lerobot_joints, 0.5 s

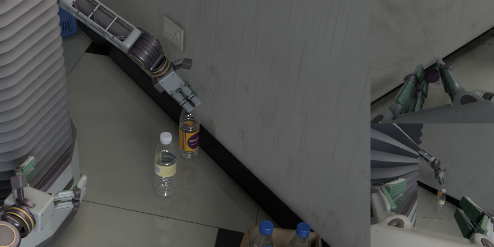R joints -9 12 -6 75 98 -88 72, 355 -89 344, -4 100 -7, 99 3 -12, 112. L joints -14 26 -8 84 -11 -44 -117, 458 470 217, 47 36 -80, 59 -80 -1, 30. Torso joints 33. Camera 914 -864 1184, -26 76 -60, 93 35 3
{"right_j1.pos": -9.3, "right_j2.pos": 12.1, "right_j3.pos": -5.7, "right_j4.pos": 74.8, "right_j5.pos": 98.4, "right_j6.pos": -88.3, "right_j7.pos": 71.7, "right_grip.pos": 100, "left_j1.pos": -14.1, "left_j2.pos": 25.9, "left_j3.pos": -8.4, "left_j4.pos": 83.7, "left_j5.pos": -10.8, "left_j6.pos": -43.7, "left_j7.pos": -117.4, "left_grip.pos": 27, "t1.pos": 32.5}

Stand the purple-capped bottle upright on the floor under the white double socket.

{"right_j1.pos": -9.3, "right_j2.pos": 12.1, "right_j3.pos": -5.7, "right_j4.pos": 74.7, "right_j5.pos": 98.4, "right_j6.pos": -88.3, "right_j7.pos": 71.7, "right_grip.pos": 100, "left_j1.pos": -13.8, "left_j2.pos": 25.6, "left_j3.pos": -8.6, "left_j4.pos": 82.9, "left_j5.pos": -11.1, "left_j6.pos": -43.3, "left_j7.pos": -117.1, "left_grip.pos": 59, "t1.pos": 32.5}
